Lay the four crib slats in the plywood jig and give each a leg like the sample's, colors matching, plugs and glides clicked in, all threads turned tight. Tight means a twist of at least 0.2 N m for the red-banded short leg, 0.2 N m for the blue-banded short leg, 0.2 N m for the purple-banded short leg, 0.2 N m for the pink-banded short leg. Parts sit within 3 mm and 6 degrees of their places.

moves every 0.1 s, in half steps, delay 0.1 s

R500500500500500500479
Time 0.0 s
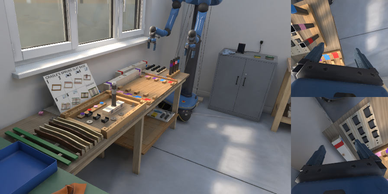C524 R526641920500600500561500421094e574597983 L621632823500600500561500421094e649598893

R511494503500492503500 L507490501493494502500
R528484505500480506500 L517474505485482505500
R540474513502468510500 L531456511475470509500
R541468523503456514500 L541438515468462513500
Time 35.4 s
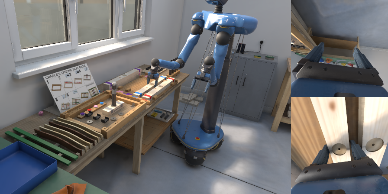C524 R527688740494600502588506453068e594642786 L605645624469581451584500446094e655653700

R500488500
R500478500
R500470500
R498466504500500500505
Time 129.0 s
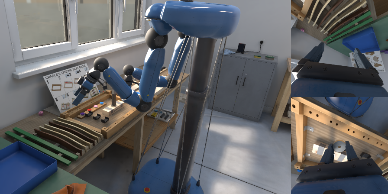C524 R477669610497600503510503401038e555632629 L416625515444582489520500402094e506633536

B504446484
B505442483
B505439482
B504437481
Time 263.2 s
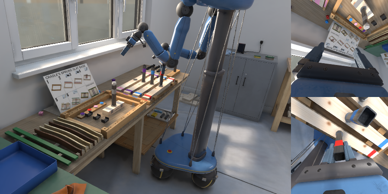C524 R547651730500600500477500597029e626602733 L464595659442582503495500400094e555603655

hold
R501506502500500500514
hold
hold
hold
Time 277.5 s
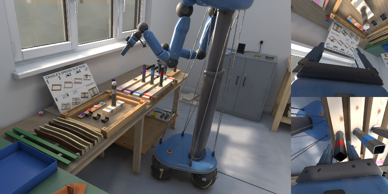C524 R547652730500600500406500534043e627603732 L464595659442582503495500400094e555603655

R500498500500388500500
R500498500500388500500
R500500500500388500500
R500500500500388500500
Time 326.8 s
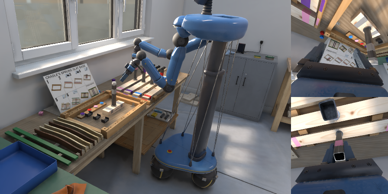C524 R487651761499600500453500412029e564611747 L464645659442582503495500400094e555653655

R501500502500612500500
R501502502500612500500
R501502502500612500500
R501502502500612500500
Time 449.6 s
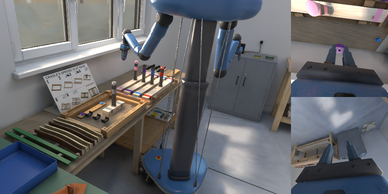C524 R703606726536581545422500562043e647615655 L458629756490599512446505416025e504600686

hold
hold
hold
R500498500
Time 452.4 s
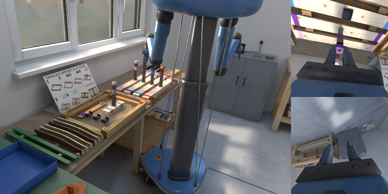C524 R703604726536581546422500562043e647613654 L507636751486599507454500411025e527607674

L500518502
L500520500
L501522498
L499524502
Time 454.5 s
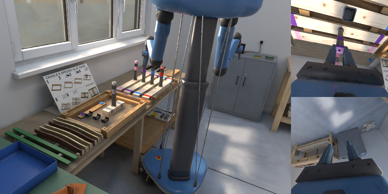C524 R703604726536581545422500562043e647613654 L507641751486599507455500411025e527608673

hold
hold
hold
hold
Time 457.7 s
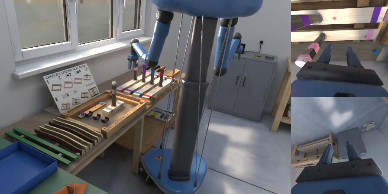C524 R703604726536581545422500562043e647613654 L478648739492600506435499424049e519609667

B483510528
B474514542
B467517553
B462520561
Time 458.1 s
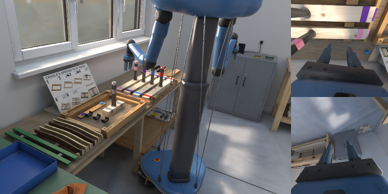C524 R692605729532582548417500556043e641613652 L466648725491600505441498419049e512609655

B458522567
B456523570
B456522570
B459520567
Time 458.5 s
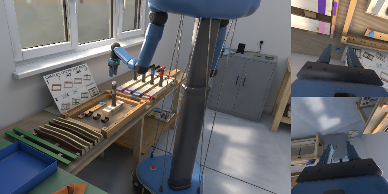C524 R659604728522581554407500538043e626613643 L440648678491600503458499409049e499609620

B463518561
B469516551
B477513539
B485509526
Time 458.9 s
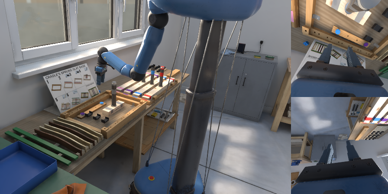C524 R634604722513581557402500522043e614613633 L426648636491600502474500403049e494609586

B494504512
hold
hold
hold
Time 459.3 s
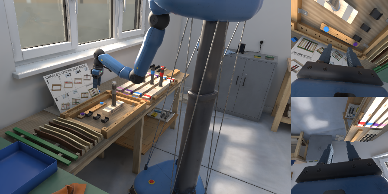C524 R624604719509581558401500515043e611613630 L423648620490600502481500402049e494609578

hold
hold
hold
hold
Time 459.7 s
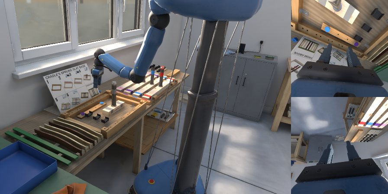C524 R624604720509581557401500515043e611613630 L423648621490600501481499402049e494609578

L500500503
hold
L500500500
L491512486499504499500
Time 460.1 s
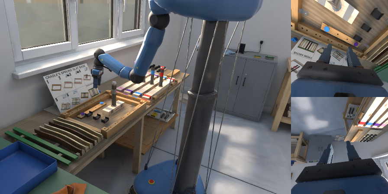C524 R624604720509581557401500515043e611613630 L423648620490600501481499402049e494609578

L480530469500508497500
L464554451499514496500
L452574437497520494500
L447584429498524493500
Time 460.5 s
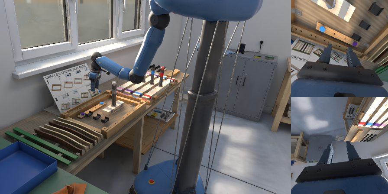C524 R625604720509581557401500515043e611613630 L418655614492600501475499403049e492608576

L444584426498524493500
L450580431497522494500
L457574441499518496500
L471562461499512499500
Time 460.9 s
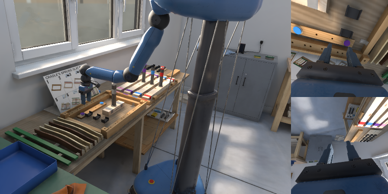C524 R624604720509581557401500515043e611613630 L408671600498600500460500408049e483605574

L487546482
L497524494499502501500
L500508500
hold
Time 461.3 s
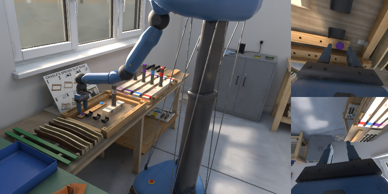C524 R624604720509581557401500515043e611613630 L403684593500600500453500412049e477603574

hold
hold
hold
hold
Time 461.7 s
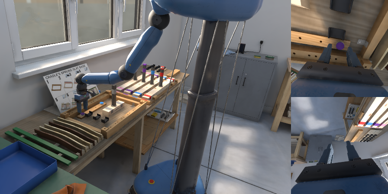C524 R624604720509581557401500515043e611613630 L403684593499600499453499412049e477603574

L499514499
L500528497
L500532497
L500528497
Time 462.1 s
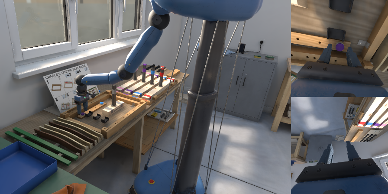C524 R624604720509581557401500515043e611613630 L403688593499600499453499412049e476602574

L500516497
hold
hold
L500498500500500500460
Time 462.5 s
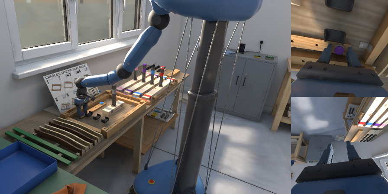C524 R624604720509581557401500515043e611613630 L402692593499600499453499412049e474601574

L500500500500500500460
L500500500500500500460
hold
L500500500500500500460
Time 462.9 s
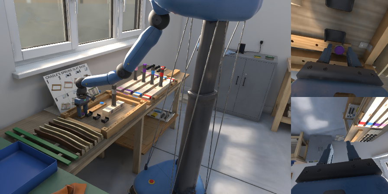C524 R624604720509581557401500515043e611613630 L402692593499600499453499412045e474601574

L500500500500500500470
hold
hold
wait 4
L501490499
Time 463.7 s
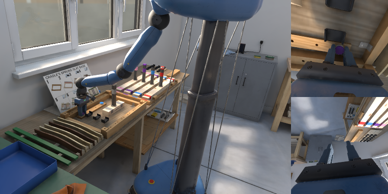C524 R624604720509581557401500515043e611613630 L402692593499600499453499412029e474601574

L503476500
L510454507500504500500
L524440518501508499500
L540440539501512499500
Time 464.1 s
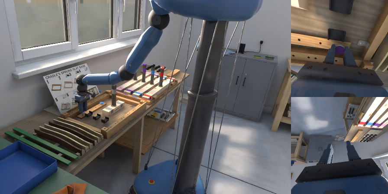C524 R624604720509581557401500515043e611613630 L404684594499600500451499413029e477603574

L555448561500518500500
L562450580500522500500
L568450591501524499500
L571448594501526499500
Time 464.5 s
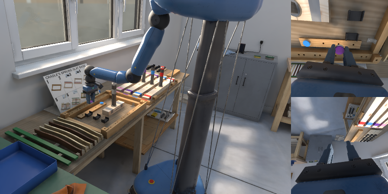C524 R624604720509581557401500515043e611613630 L416672608499600500439499421029e488607575

L573446591500526497500
L571446591501526499500
L571448591501526499500
L568452585501524499500
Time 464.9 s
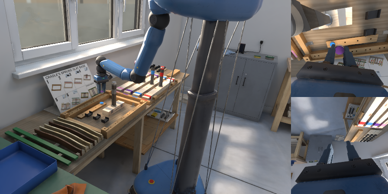C524 R624604720509581557401500515043e611613630 L432661628499600500425500434029e495609579

L559458577501520499500
L542470557501516499500
L527480538501512499500
L513490518
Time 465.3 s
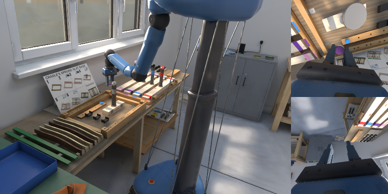C524 R624604720509581557401500515043e611613630 L442653642499600501417500444029e497608585

hold
hold
hold
hold
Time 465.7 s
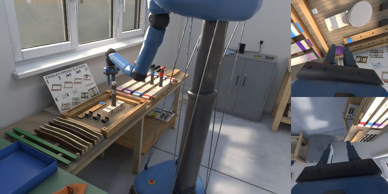C524 R624604720509581557401500515043e611613630 L444652644500600501416501446029e497608586

B503497500
B509490500
B515482500
B521476500
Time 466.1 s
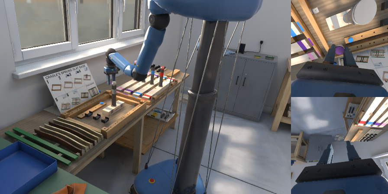C524 R625604721509581558401500515043e612613632 L444652645500600502416501446029e498608588

B526470500
B531466500
B533463500
B534462500
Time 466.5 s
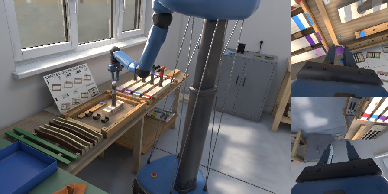C524 R631604741509581557401500515043e617613648 L450652665500600501416501446029e503608604

B534461500
B534462500
B532464500
B529467500
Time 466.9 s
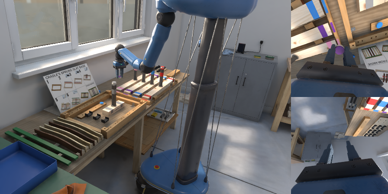C524 R637604763509581557401500515043e623613671 L457652687500600501416501446029e509608626

B525471500
B520477500
B515483500
B508490500
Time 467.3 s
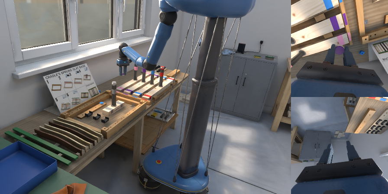C524 R642605780509582557401500515043e629613687 L462652703500600501416500446029e514608643

hold
hold
hold
hold
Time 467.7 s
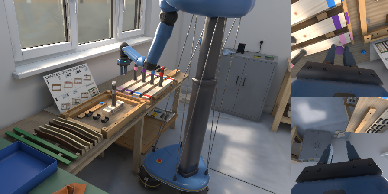C524 R643604780509581557401500515043e630613690 L462652704500600501416501446029e515608646

hold
hold
hold
hold
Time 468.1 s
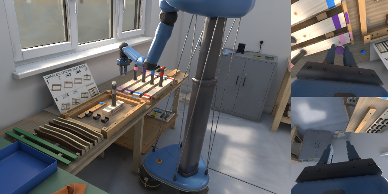C524 R643605781509581557401500515043e630613690 L462652705500600501416501446029e515608646

hold
L513492513500504500500
L529482531500510500500
L549470550500516500500
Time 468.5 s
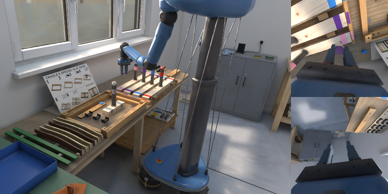C524 R643604780509581558401500515043e630613690 L464651706500600501414501448029e515608646

L563464567500520500500
L569462575500524500500
L570462580500526500500
L572466581501526499500
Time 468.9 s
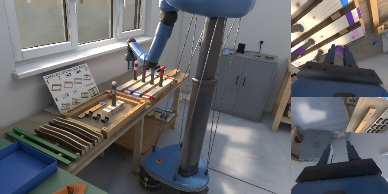C524 R643604781509581557401500515043e630613690 L476644719500600501408500461029e517606653

L570470582503524500500
L572470581501524501500
L572468578501524501500
L567468568500524500500
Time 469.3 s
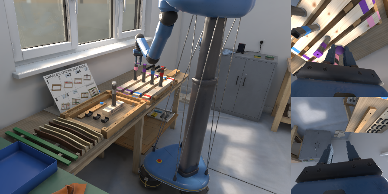C524 R643604780509581557401500515043e630613690 L494636740499600501402499482029e520601665

L559470554500520500500
L546480536499514499500
L531492519499510499500
L517506508499506499500
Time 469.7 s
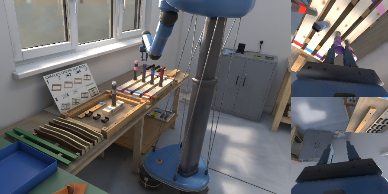C524 R643605781509581557401500515043e630613690 L506631750499600501400499495029e524596675

L504516501
L499512499
L499504499
hold
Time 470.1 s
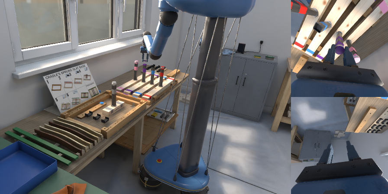C524 R643604780509581557401500515043e630613690 L507633751500600500400500497029e524595676

hold
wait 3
L501510501
L501518504
L503520503
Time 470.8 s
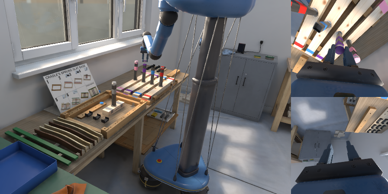C524 R643604780509581557401500515043e630613690 L507633751500600500400500497029e524595676

L501518501
L500518500
L500518500
L500520500
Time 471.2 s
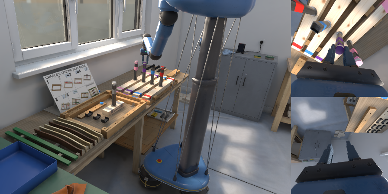C524 R643604780509581557401500515043e630613690 L507638751500600500400500497029e525596675

L500528500
L500534500
L500540500
hold
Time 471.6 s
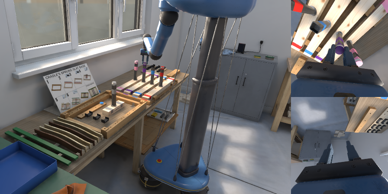C524 R643604780509581558401500515043e630612690 L507638751499600501400499497029e525595675

hold
hold
L500530500
L500518500
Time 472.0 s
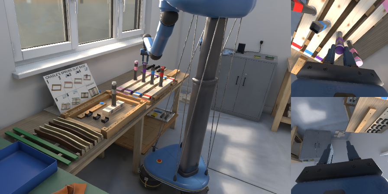C524 R643604779509581558401500515043e630613690 L507638751499600501400499497029e525595675

L500506500
L500498500
L501496501
hold
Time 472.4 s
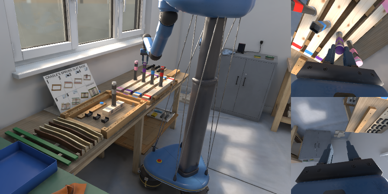C524 R643605781509581557401500515043e630613690 L507638752500600500400500497029e525596675

L503496500
hold
hold
L500494500500500500514
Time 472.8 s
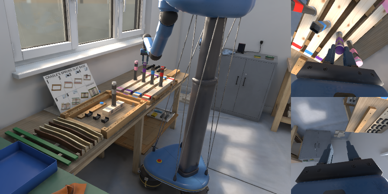C524 R643604780509581557401500515043e630613690 L507638751499600500400499497029e525596675

hold
hold
L501498499
hold
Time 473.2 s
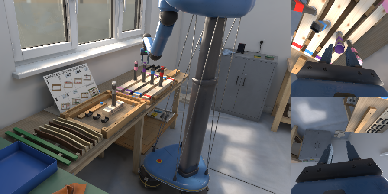C524 R643604780509581557401500515043e630613690 L507637752499600501400499497043e525596675

hold
hold
hold
L500486500
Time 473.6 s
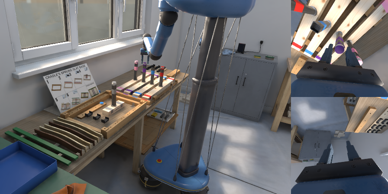C524 R643604781509581557401500515043e630613690 L507638752499600501400499497043e525596675

L499472499
L483468497501492499500
L462472493503480500500
L435482481504468501500
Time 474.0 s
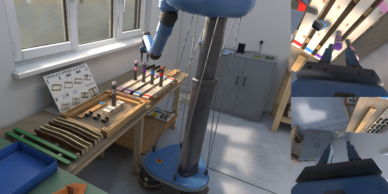C524 R643604780509581557401500515043e630613690 L505632751500600501400500492043e524595676

L413494469504456501500
L400504453501448499500
L397510445501444499500
L399514441500444500500
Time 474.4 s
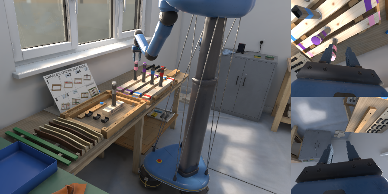C524 R643604781509581557401500515043e630613690 L485631743499600503409500458043e517596672

L404514440500446500500
L413514446499450499500
L423514453499456499500
L444510465500468500500
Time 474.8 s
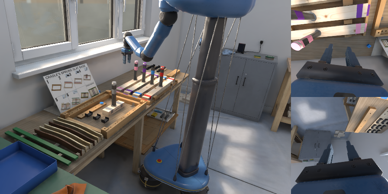C524 R643604780509581557401500515043e630613690 L464634731499600502433501426043e509597666

L464506476500480500500
L483502489499490501500
hold
hold
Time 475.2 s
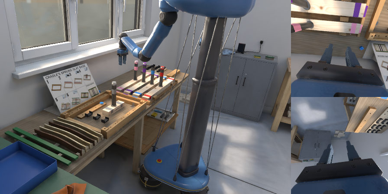C524 R643604780509581557401500515043e630613690 L457636726499600502444501417043e505597664

hold
hold
hold
R500502500 L500504500
R500514500e500514500 L500514500e500514500
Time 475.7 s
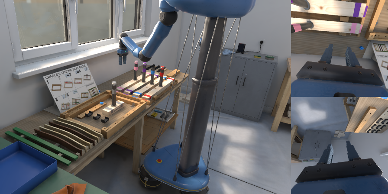C524 R643604781509581557401500515043e630613690 L458636727498600502444500417043e505597664

R500528500e500530500 L501526499e499530499
R500540500e499540499 L501540499e500540497
R500548500e498542493 L500550500e500542497
R500550500e498542493 L500550500e500542497
